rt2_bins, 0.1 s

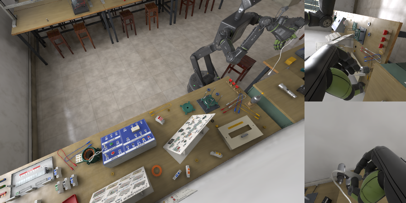R 495 -198 1384, 46 77 -44, 87 -50 5, 0, tips 18 36 106, 19 57 107, 7 45 63, -10 43 56, -22 41 51. L 471 21 1148, 47 -35 -81, 58 81 -1, 25, tips 15 -27 124, 21 -67 125, 4 -67 125, -13 -67 122, -28 -70 109. Base. Camera 538 -1498 2018, -41 31 -86, 65 76 -4

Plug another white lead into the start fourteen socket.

0 132 150 131 136 125 125 255 128 128 128 128 128 128 128 128 128 128 128 128 128 128 128 128 128 128 128 128 128 188 128 128 128 128 128 128 128 128 128 128 128 128 128 128 128 128 128 128
